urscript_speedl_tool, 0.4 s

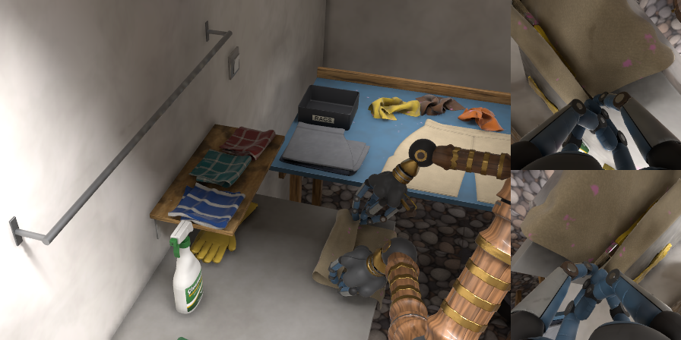R 304 1266 1476, -58 81 -6, -79 -54 31, 0, tips 0 -7 176, -25 0 113, 0 10 178, 15 0 152. L 214 1268 1214, -40 80 46, 81 54 -23, 0, tips 0 6 175, -25 0 113, 0 -11 178, 15 0 152. Base. Camera 2206, -1 59 81, 100 1 0

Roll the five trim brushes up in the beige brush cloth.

speedl(in_tool([0.000, 0.000, 0.000, 0.00, 0.00, 0.00]), a=5) # right
rq_move(255) # right
set_thumb([0.000, 0.000, 0.000]) # right
set_index([0.000, 0.000, 0.000]) # right
set_middle([0.000, 0.000, 0.000]) # right
set_ring([0.000, 0.000, 0.000]) # right
speedl(in_tool([0.000, 0.000, 0.000, 0.00, 0.00, 0.00]), a=5) # left
rq_move(238) # left
set_thumb([0.000, 0.024, 0.005]) # left
set_index([0.000, 0.000, 0.000]) # left
set_middle([-0.001, -0.041, 0.012]) # left
set_ring([0.000, 0.000, 0.000]) # left
set_base([0.000, 0.000, 0.000])
